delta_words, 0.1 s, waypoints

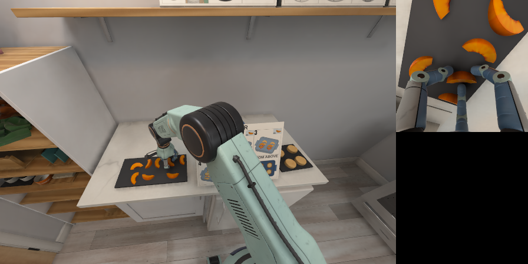R -165 631 419, -1 100 1, -7 -1 100, 40, tips 0 -28 146, 24 14 147, -25 14 146. Base. Camera 656, 0 69 72, 100 0 0

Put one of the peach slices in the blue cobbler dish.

Ri500501500m500500500 B500500500
